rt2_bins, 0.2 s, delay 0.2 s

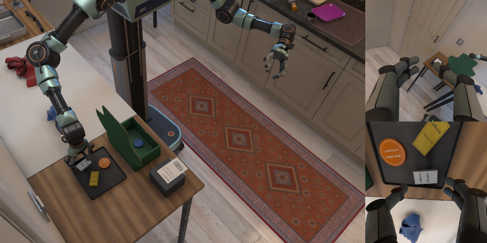R 290 -604 67, -11 0 -99, 4 -100 0, 74, tips 0 -46 145, 12 45 147, -12 44 146. L 675 188 344, 33 -92 -22, -82 -39 42, 28, tips 0 23 145, 12 -22 147, -12 -22 147. Base. Camera 1044 -842 1281, -39 47 -80, 72 69 5

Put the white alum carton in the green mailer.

0 129 128 113 128 128 128 105 128 128 128 128 128 128 128 128 128 128 128 128 128 128 128 199 128 128 128 128 128 128 128 128 128 128 128 128
